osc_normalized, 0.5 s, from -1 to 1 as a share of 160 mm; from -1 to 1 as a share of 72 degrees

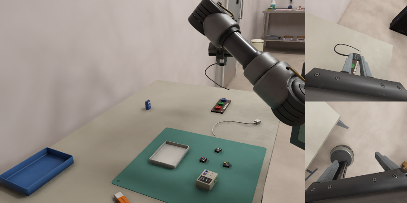R 393 -428 253, 0 0 -100, 0 -100 0, 110. L 666 16 228, 43 -45 -79, -72 -69 0, 21. Base. Camera -370 892 576, 84 -40 -38, -44 -90 -4

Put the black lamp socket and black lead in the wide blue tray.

[0.000, 0.000, 0.000, 0.000, 0.000, 0.000, -1.00, -0.125, 0.601, 0.072, 0.001, -0.002, 0.136, 1.00, 0.000, 0.000, 0.000]
